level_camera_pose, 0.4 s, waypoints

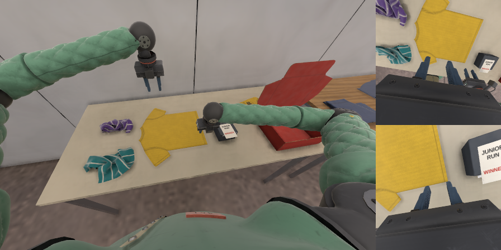R 96 563 446, -5 96 29, 99 0 16, 40. L -160 337 525, -2 100 6, 99 1 15, 40. Base. Head -9 49. Camera 713, 0 76 65, 100 0 0
R524641362495596529599500516040 L460584381498600506599501515040 B500500500 E500500

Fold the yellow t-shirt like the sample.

R524649362 L458616361497599516599500516040
